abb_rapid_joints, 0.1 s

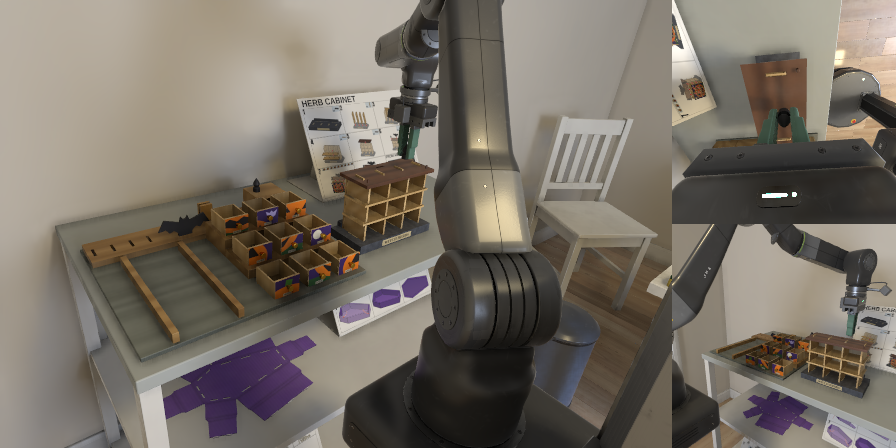R joints 31 45 59 1 77 59, 546 -366 213, 0 1 -100, -100 0 0, 17. Torso joints 469. Base. Camera -162 448 547, 68 -58 -45, -62 -78 7
MoveAbsJ [31.0,44.7,58.6,0.6,77.2,58.9], vmax, fine, tool0;
g_MoveTo 16.9;
Set_torso [468.8];
Set_base [0.0,0.0,0.0];

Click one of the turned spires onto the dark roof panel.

MoveAbsJ [34.8,46.1,56.3,0.3,78.2,55.2], vmax, fine, tool0;
g_MoveTo 0.1;
Set_base [-0.1,-0.2,0.0];
